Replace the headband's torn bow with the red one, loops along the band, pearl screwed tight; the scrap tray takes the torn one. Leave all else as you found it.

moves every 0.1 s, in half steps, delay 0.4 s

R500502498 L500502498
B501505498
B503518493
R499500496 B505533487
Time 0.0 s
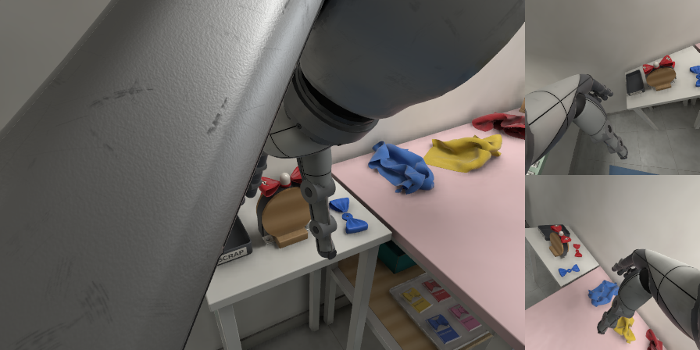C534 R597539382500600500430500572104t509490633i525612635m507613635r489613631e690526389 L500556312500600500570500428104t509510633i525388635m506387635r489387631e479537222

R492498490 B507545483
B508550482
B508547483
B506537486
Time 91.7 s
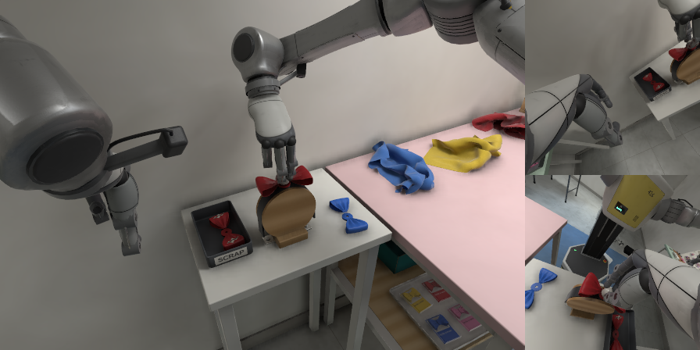C534 R503588379501600501492501400008t516537635i526560636m506562635r489546560e574513368 L451571325500600500541500409019t516474622i517425623m507453580r489457571e401518234

Rt500499500i500502500
Rt499496499i500506499m500506500r500500501
Rt499493499i500510499m500508500r500498505
Rt499495500i499508500m501506501r500499506
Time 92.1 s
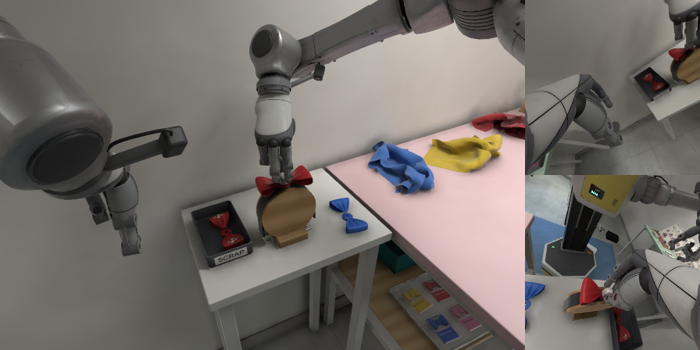C534 R503588379501600500486500401012t516535635i527562636m506564635r489546560e576513368 L451571325500600500541500409019t516474622i517425623m507453580r489457571e401518234

Rt500498500i499503500m501502501r500499506
R499496498502492500500t500501500r500499506
R500490498502476500500
R500488498500448500500r500499503e445520497
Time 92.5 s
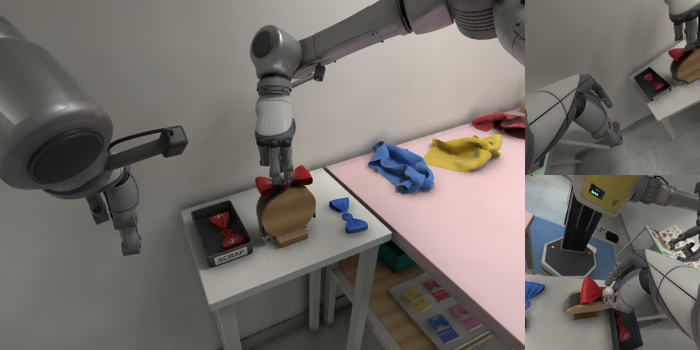C534 R503588379501600500486500401025t515529634i526571635m506571635r489545564e576513368 L451571325500600500541500409019t516474622i517425623m507453580r489457571e401518234

R499496496500416498500e418528491
R497500495500394498500
R497502495500384498500e413520477
R499500496500384498500
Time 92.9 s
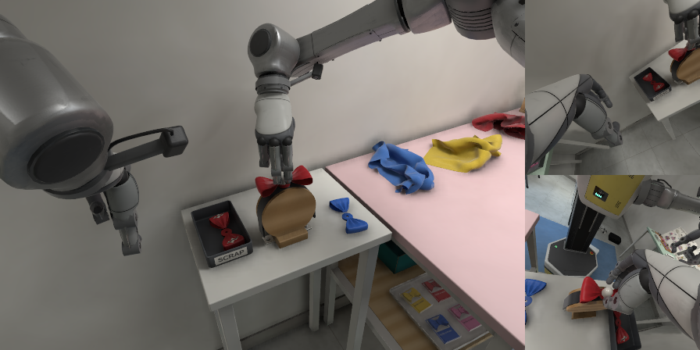C534 R503587379500600500498500400024t515530634i526571635m507571636r489544570e572513368 L451571325500600500541500409019t516474622i517425623m507453580r489457571e401518234

R501500494503384497500
R501500494503384497500e462480470
R499500496501382496500
R499500496500382498500
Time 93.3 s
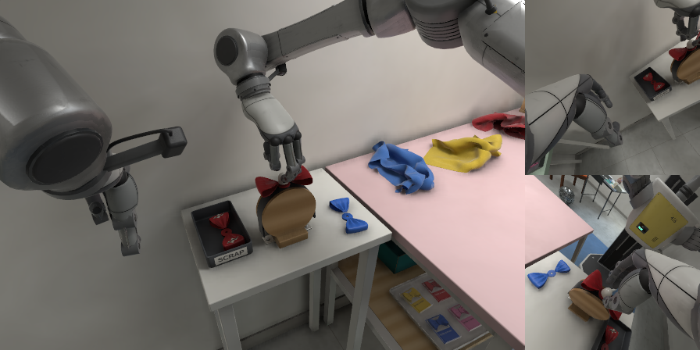C534 R503586379499600500574501433024t515530634i526571635m507571636r489543571e557514363 L451571325500600500541500409019t516474622i517425623m507453580r489457571e401518234

R499498498502384499500e518460484
R500498498502384499500
R499498496502384499500
R499500496500384500500e566470508
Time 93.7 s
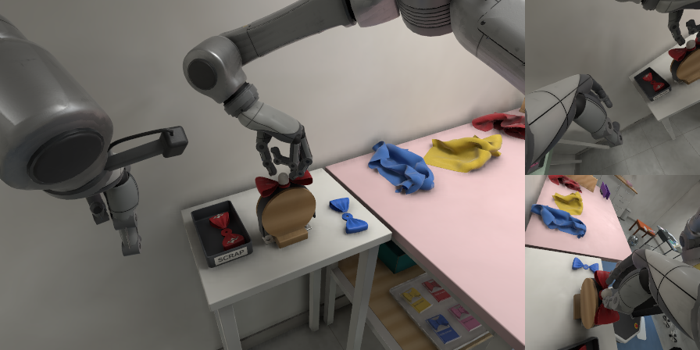C534 R503586379500600499600500499024t515530634i526571635m507571636r489543571e554506357 L451571325500600500541500409019t516474622i517425623m507453580r489457571e401518234

R499500496500384500500
R501500496500384500500
R501500496502382500500
R501500496501384502500e619520535
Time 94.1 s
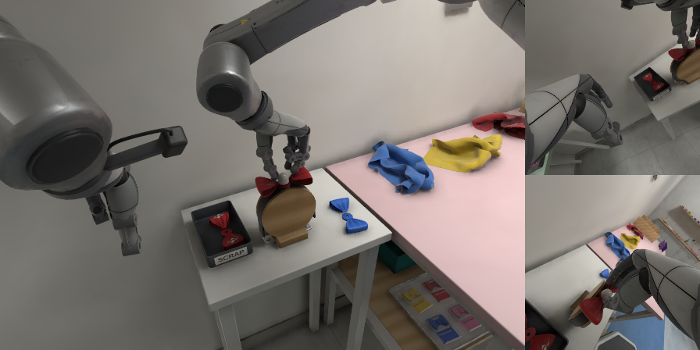C534 R503586379500600500560500580024t515530634i526571635m507571636r489543571e563496354 L451571325500600500541500409019t516474622i517425623m507453580r489457571e401518234

R499500496500384502500
R499504496500400502500t501503500i500498500m500496500
R500510498500428502500t501505500i500496500m500494500
R500512498500460502500e543534518
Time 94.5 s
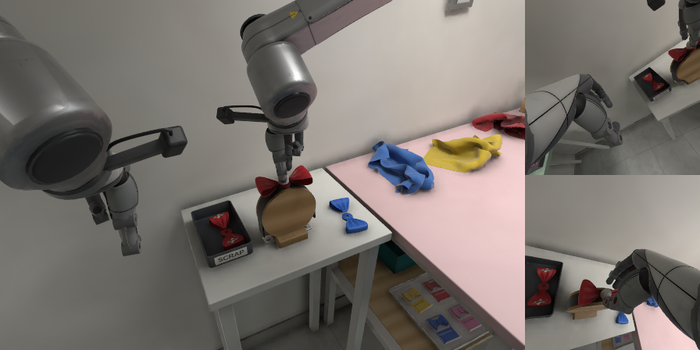C534 R503586379501600500491500600024t515530634i526571635m507571636r489543571e583494358 L451571325500600500541500409019t516474622i517425623m507453580r489457571e401518234

R499508498500484502500t501504500i500496500m500494499
Rt500499500i500496500m500494500
Ri500496500m500495500
Ri500495500m500495500
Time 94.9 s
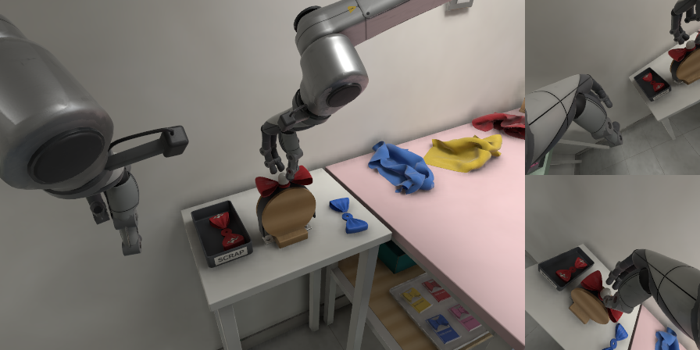C534 R503588379501600500433500575016t516534634i526568635m507566636r489543571e598500363 L451571325500600500541500409019t516474622i517425623m507453580r489457571e401518234

Ri500497500m500494500
Rt500505499i500499499m500498499
R499502494t501512497i499497498m499497497r500500498
R500504492t502517495i498494498m499495496r500500497
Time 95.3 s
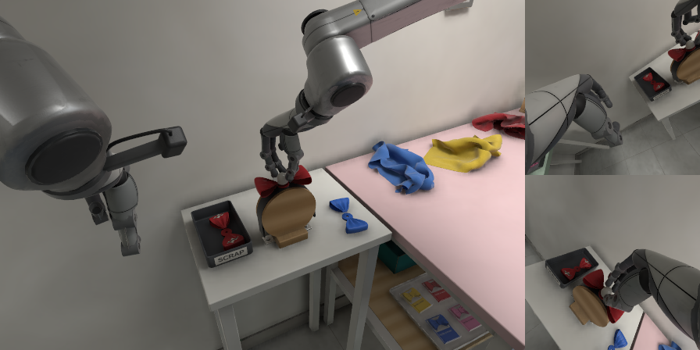C534 R503588379500600500432500573012t516533634i526564635m507560636r489543571e598501363 L451571325500600500541500409019t516474622i517425623m507453580r489457571e401518234

Rt501510497i499496498m499496497r500500497
Rt500508498i499495499m500495498r500500497
Rt500510497i499494498m500494497r500500497
Rt500511497i499493498m500493497r500500497
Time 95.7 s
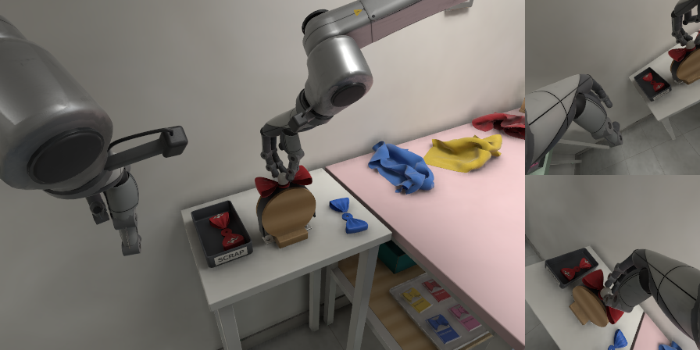C534 R503588379500600500432500574009t516536634i526563635m506559635r489543569e599501363 L451571325500600500541500409019t516474622i517425623m507453580r489457571e401518234

Rt500513496i499492497r500501497
R499502496500506500500t500513496r500501497
R499502494500544500500t500513496r500501497
R499502494500586500500t500513496
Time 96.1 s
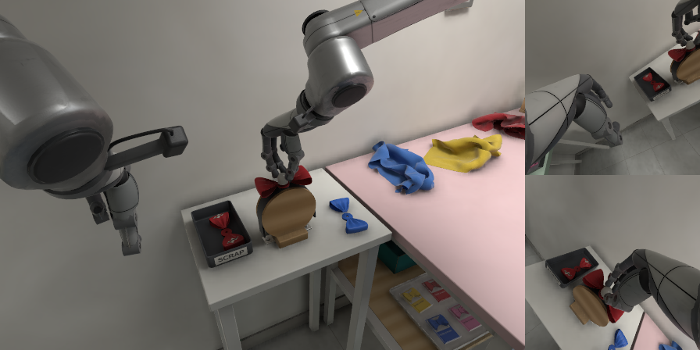C534 R503588379500600500432500574009t516536634i526564635m506559635r489543566e599501363 L451571325500600500541500409019t516474622i517425623m507453580r489457571e401518234

R497502493500608498500t500514496i498491497r500501498e395478483
R497502493500612498500t500514496
R497502493502612499500t500514496m500498499r500502499
R499504496502612499500t500513496i497489497m500497499e400520489
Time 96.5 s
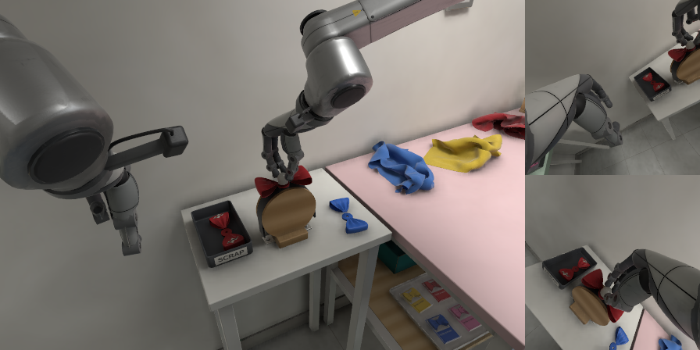C534 R503588379500600500457500590006t516537634i526563635m506556634r489545562e591497361 L451571325500600500541500409019t516474622i517425623m507453580r489457571e401518234

R499504496500614498500t500514496
R499504496500614498500t500514495
R499504498500612498500t500514495m500498499e435550507
R497504497500612500500t500515495i498490496
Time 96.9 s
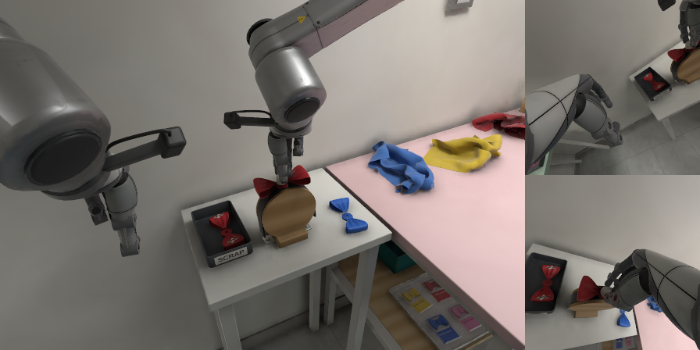C534 R503588378499600500525500597006t516538634i526564635m506555634r489546560e569495356 L451571325500600500541500409019t516474622i517425623m507453580r489457571e401518234

R499504498500614500500t500515495
R498504500500614500500t500515495i498491497
R498504500500614500500t500515495i498490496e487564530
R498504500500612500500t499515495
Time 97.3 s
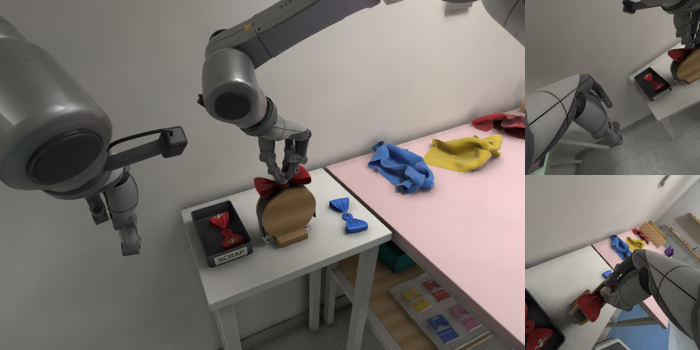C534 R503588378500600501592500539006t516537634i526563636m506555634r489547560e555502355 L451571325500600500541500409019t516474622i517425623m507453580r489457571e401518234

R500504500500612502500t499514495
R500504500500612502500t499514496
R500504500500612502500t499514496e549534534
R500502500500612502500t499514495m500498499
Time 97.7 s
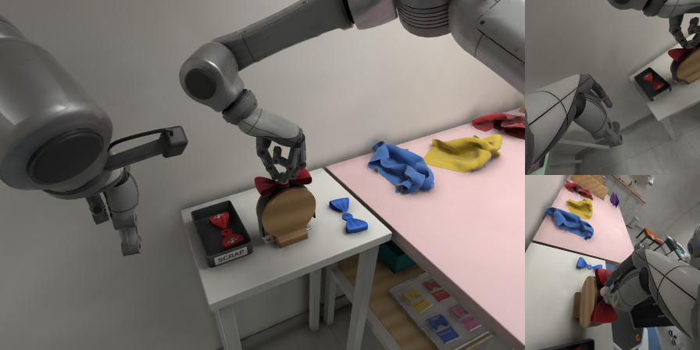C534 R502588378501600501592499461006t516537634i526563635m507555634r489547560e553512360 L451571325500600500541500409019t516474622i517425623m507453580r489457571e401518234

R500502500500614502500t499514495
R502502500500608502500t499511497i498492498m500499500
R502502500500570502500t500504499i499497499
Rt500499500i500500499m500501500
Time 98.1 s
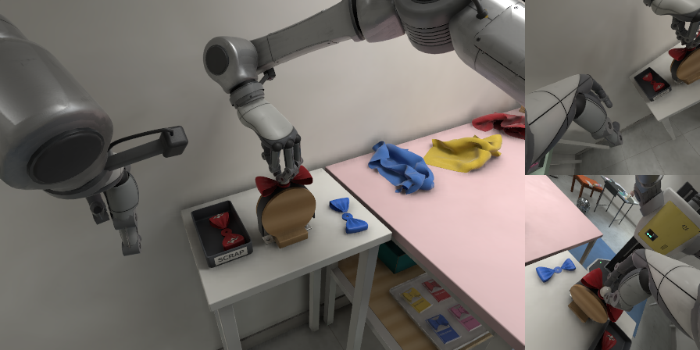C534 R502588378501600501536500407006t516537634i526563635m507555634r489547560e563516366 L451571325500600500541500409019t516474622i517425623m507453580r489457571e401518234

R499504496500506502500i500501500
Rt500499500m500502500
Ri500501500m500502500
Rt500498500i500503500m500504500
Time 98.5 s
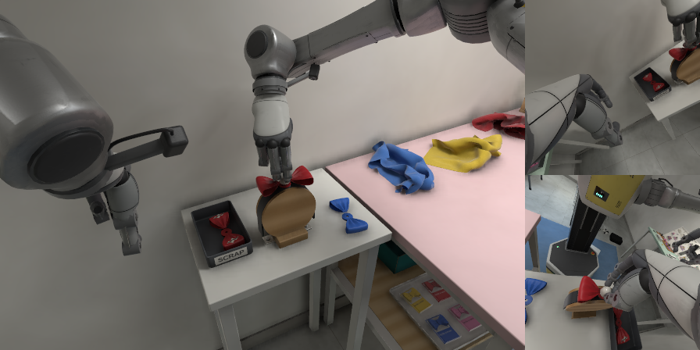C534 R502588379501600501486501401007t516536634i526564635m507555635r489547560e575514369 L451571325500600500541500409019t516474622i517425623m507453580r489457571e401518234

Rt499494500i500507500m500509501r500499503
Rt499493500m500512501r500497506
Rt499496500i499503500m500510501r500497507
Rt500500501i499499500r500498507
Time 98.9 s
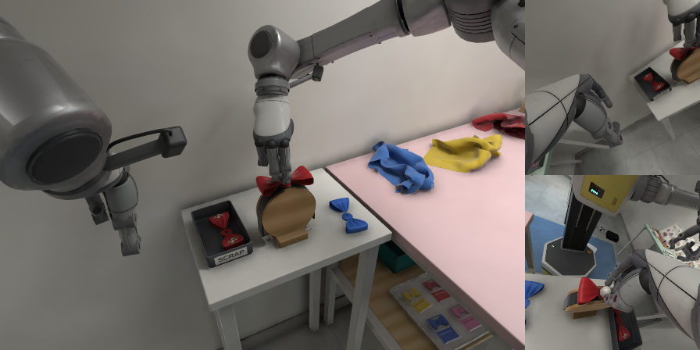C534 R502588379501600500486500401011t516534634i526566635m507558634r489547560e576514369 L451571325500600500541500409019t516474622i517425623m507453580r489457571e401518234

Rt500502500
R500498498500498500500i500499500r500500503
R501492496500484500500
R503488495500464500500e461516499
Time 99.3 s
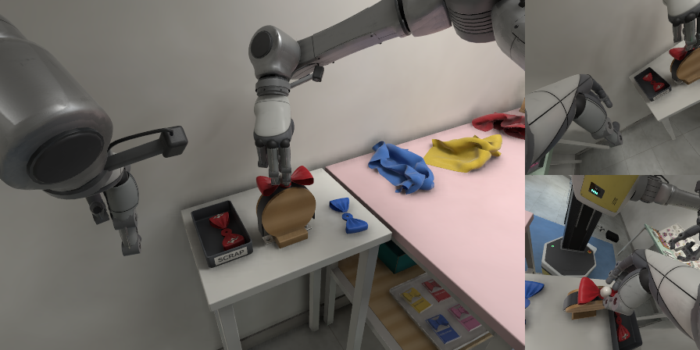C534 R502588379501600500486500401026t515528634i526572635m507569635r489544567e576514369 L451571325500600500541500409019t516474622i517425623m507453580r489457571e401518234

R501492494500432500500r500500501e434522492
R501498496500402498500e413528487
R499502496500388498500
R497502495500384498500
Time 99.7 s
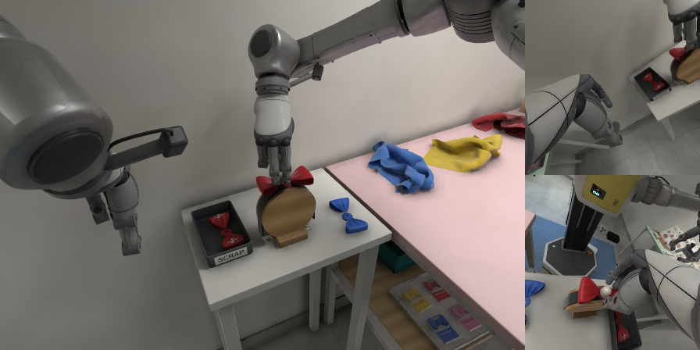C534 R503587379500600500498500400023t515530634i526570635m507570636r489543571e573514368 L451571325500600500541500409019t516474622i517425623m507453580r489457571e401518234

R499500496501384496500e433498470
R499498496503384497500
R499500494502384499500
R499500494502384499500e491466475
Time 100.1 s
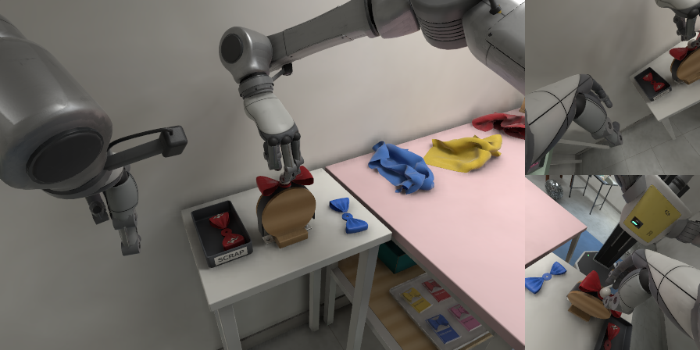C534 R503587379499600500566500425023t515530634i526570635m507570636r489543571e559515364 L451571325500600500541500409019t516474622i517425623m507453580r489457571e401518234

R500500498502382499500
R500498498502384499500
R499498498500384498500
R499500496500384498500e557466501
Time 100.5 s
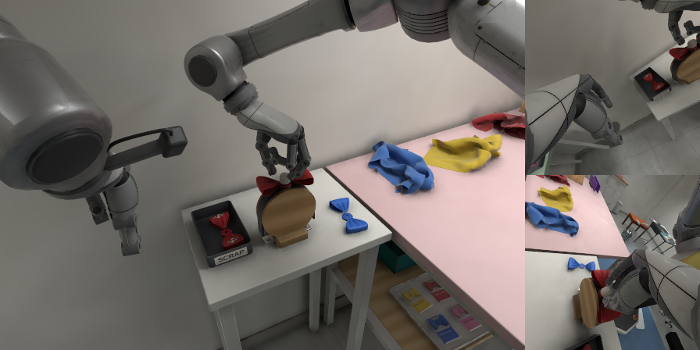C534 R503587379499600500600501499023t515530634i526570635m507570636r489543572e554508358 L451571325500600500541500409019t516474622i517425623m507453580r489457571e401518234

R499500496502382500500
R499498496502382500500
R501498496500384500500e603496526
R501500496500384500500
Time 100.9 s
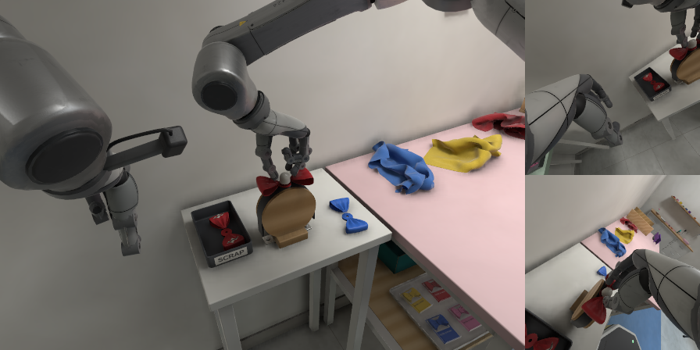C534 R503586379500600499576500565023t515530634i526570635m507570636r489543572e561498355 L451571325500600500541500409019t516474622i517425623m507453580r489457571e401518234

R499500496500384502500
R499502496500390502500t500501500i500498500m500498500e621544537
R500506498500416502500t501505500i500495500m500495500
R500512498501446504500i500495500m500495500
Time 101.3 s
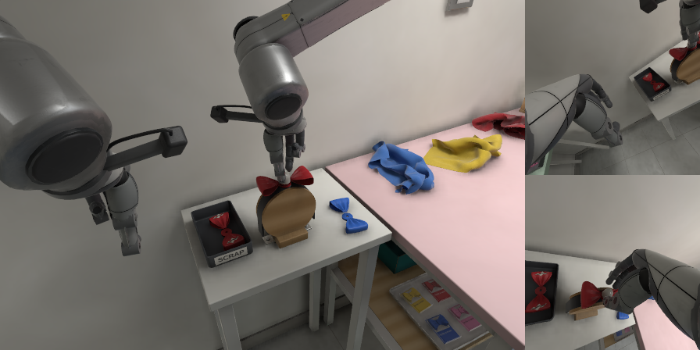C534 R503586379501600500502500600023t515530634i526570635m507570636r489543572e580495358 L451571325500600500541500409019t516474622i517425623m507453580r489457571e401518234

R499512496499472504500t501504500i500495500m500494500
R499506496500490502500t500499500i500495500m500494500
Ri500495500m500494500
Ri500494500m500500499
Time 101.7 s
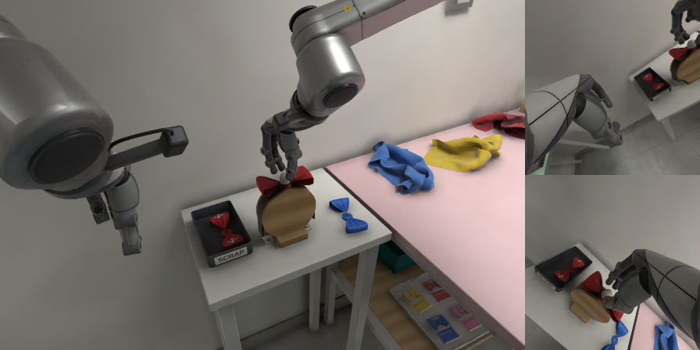C534 R503587379502600501438501578018t516533634i526567636m507567636r489543572e597501363 L451571325500600500541500409019t516474622i517425623m507453580r489457571e401518234

R499502496i500494500
Rt500501500m500498499
Rt501507499i499498499m500494499r500500499
Rt501511497i498497497m500493498r500500497
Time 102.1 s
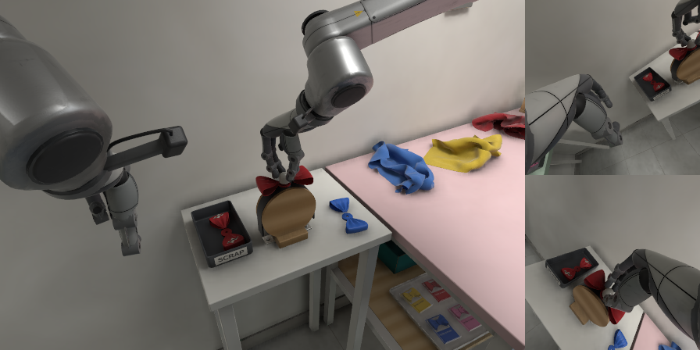C534 R503588379500600501432500573012t516532634i526560636m507562636r489543572e599502364 L451571325500600500541500409019t516474622i517425623m507453580r489457571e401518234

Rt501512497
R499502496500508500500t501512496i499496498r500500497
R499502496500544500500t501512497m499494497r500500497
R499502496498584500500t501512497m499493497r500500497e421476485
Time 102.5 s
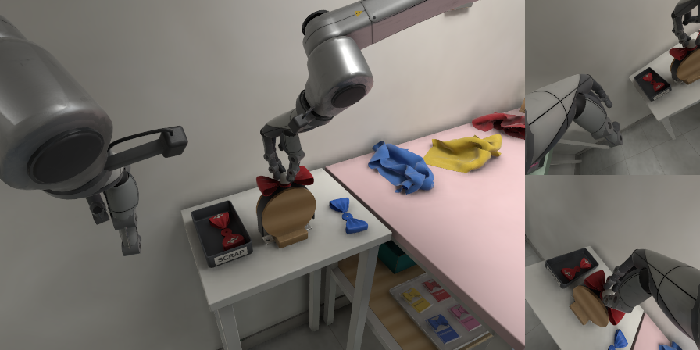C534 R503588379500600501432500573010t516533634i526558636m507561636r489543571e599502364 L451571325500600500541500409019t516474622i517425623m507453580r489457571e401518234

R497502495500608498500t501512497m499492497r500500497
R497502495502614499500t501513496i499495498m500491496r500501497
R499504496502614499500t501515495i499494498m500490495r500501497
R501504494500612498500t501514495r500501497e402518489
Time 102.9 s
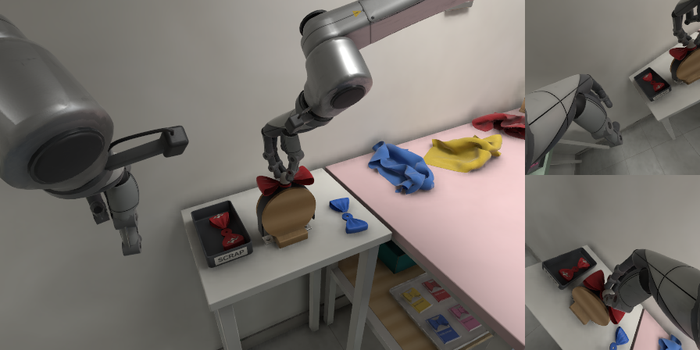C534 R503588379500600499457500590009t516535634i525558635m507562636r489543566e591498362 L451571325500600500541500409019t516474622i517425623m507453580r489457571e401518234

R501504494500612498500t501514496m499489495
R499504494500612498500t500513496r500501498
R499504494500612498500t500513496
R499504494500612500500t500514496m499487494r500502499
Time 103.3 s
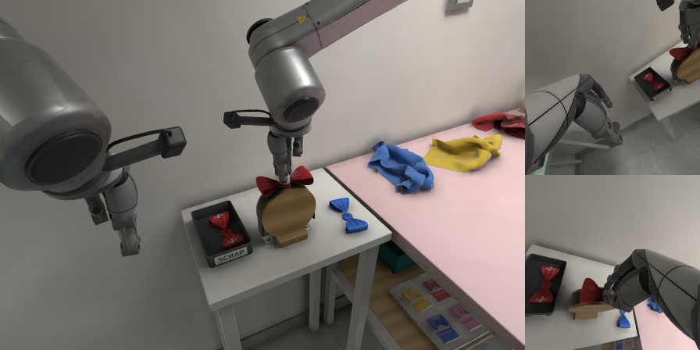C534 R503588379499600500526500597008t516536634i526557635m507562636r489544563e570496357 L451571325500600500541500409019t516474622i517425623m507453580r489457571e401518234

R498504491500612500500t500514496e461560517
R498504491500614500500t500514496e472562522
R496504491500614502500t500514496e487564530
R497504493498612501500t500513496e502562533
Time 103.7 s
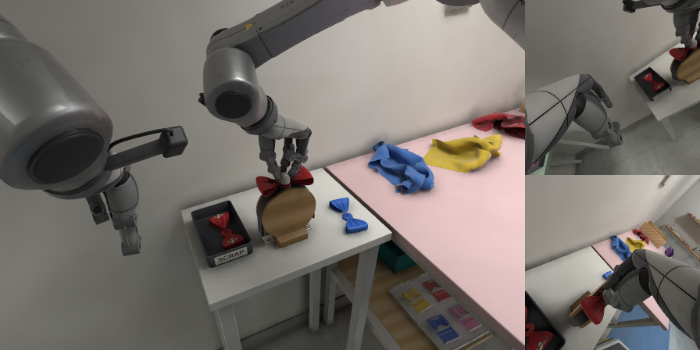C534 R503588379500600501587499548008t516536634i526557635m507563636r489545561e556504357 L451571325500600500541500409019t516474622i517425623m507453580r489457571e401518234

R499504494498612501500t500514495
R499504496500612502500t500514495
R499504496500612502500t500515495i499496499
R499504498500612502500t500515495e564524534
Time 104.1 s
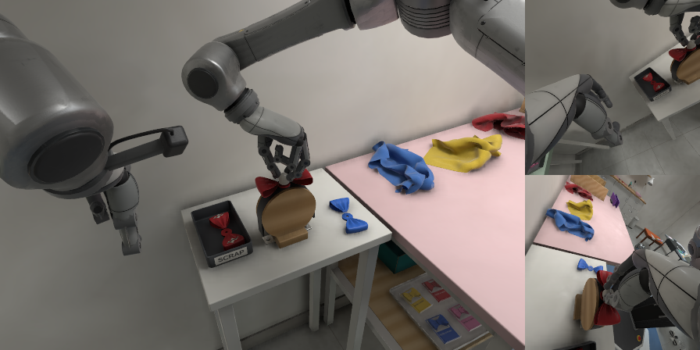C534 R503588379501600501595500470008t516536634i526557635m507562636r489547560e554513361 L451571325500600500541500409019t516474622i517425623m507453580r489457571e401518234

R499504498500614502500t500515496
R499502498500606502500t500511497i499497499m500490496
R500502498500568502500t500503499i500499499m500497498
R500502500500528502500t500499500i500501500m499500500
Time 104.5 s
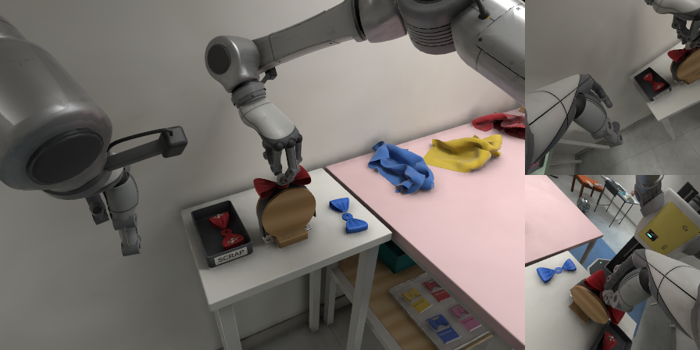C534 R503588378501600501536500407007t516536634i526556635m507562636r489547560e564517367 L451571325500600500541500409019t516474622i517425623m507453580r489457571e401518234

R499504498m499501500
Rt500499500i500501500
Rt500499500i500501500m500501500
Rt499497500i500503500m500503500
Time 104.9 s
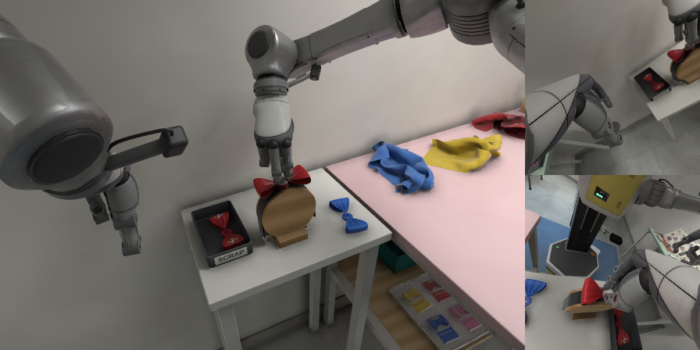C534 R503588378501600501487501401008t516535634i526557635m507563636r489547560e576515369 L451571325500600500541500409019t516474622i517425623m507453580r489457571e401518234

Rt499493500i500510500m501508499r500499503
Rt499495500i500514500m501508498r500497506
Rt500498500i499511500m500504499r500497507
R501498496500498500500t500501500i500504500r500498507
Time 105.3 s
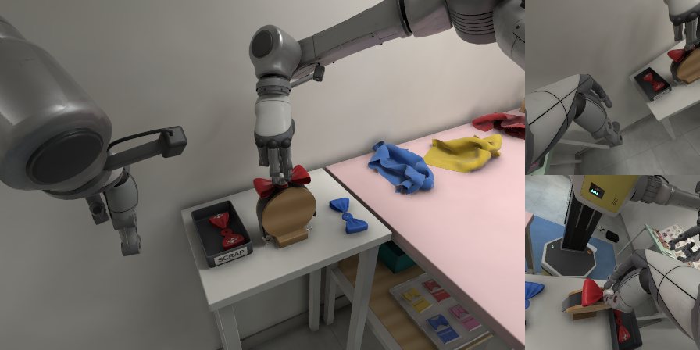C534 R503588378501600500486500401012t516533634i526559635m506565637r489547560e577515369 L451571325500600500541500409019t516474622i517425623m507453580r489457571e401518234

R500492498500484500500t500502500
R500488498500464500500m500499500r500500503
R499492498500432500500e430524494
R499498496500402498500e409524485
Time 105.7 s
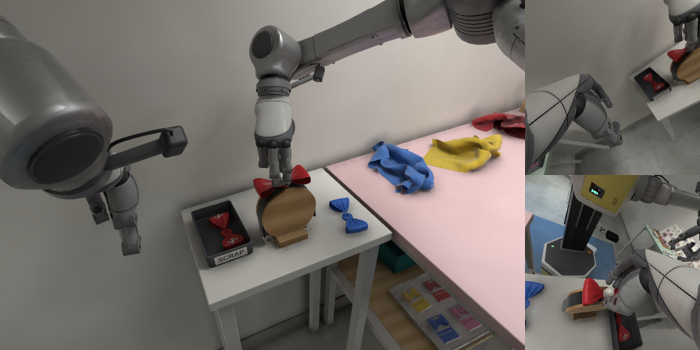C534 R502588379500600500486500401027t515529634i525572635m507572635r489544567e577515369 L451571325500600500541500409019t516474622i517425623m507453580r489457571e401518234

R497500493500386498500
R497500493500384498500
R499500494500384498500e435496470
R499500496503384497500
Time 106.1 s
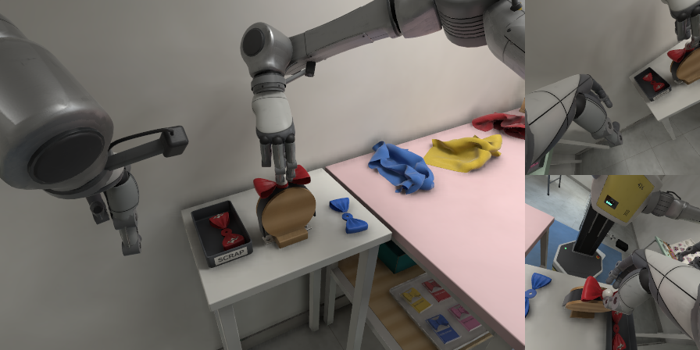C534 R503586379499600500531500405024t515530634i526571635m507571635r489543571e566516367 L451571325500600500541500409019t516474622i517425623m507453580r489457571e401518234

R499500496503384497500
R499500496502384499500
R499500496500382498500e509460481
R499500496502384499500
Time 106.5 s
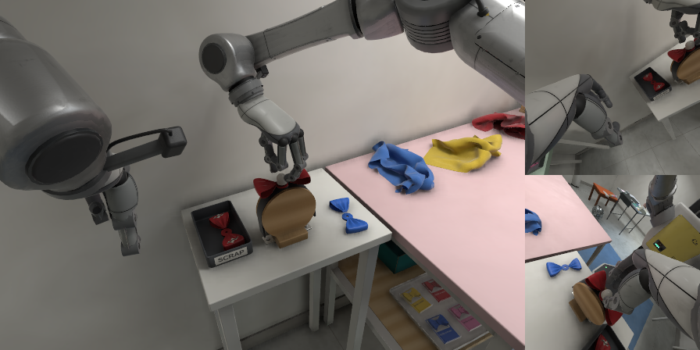C534 R503586379499600499586500449024t515530634i526571635m507571635r489543571e555513361 L451571325500600500541500409019t516474622i517425623m507453580r489457571e401518234

R499500496502382499500
R499500496502382499500
R499498496500384500500
R499500496500384500500e590482517
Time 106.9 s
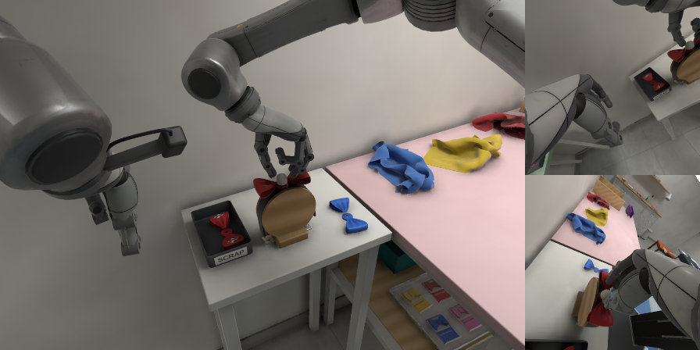C534 R503587379500600499596500530024t515530634i526571635m507571635r489543571e556503356 L451571325500600500541500409019t516474622i517425623m507453580r489457571e401518234

R501500496500384500500
R499498494500382500500
R499500494500384502500e624528534
R499502496500388502500t500501500m500499500
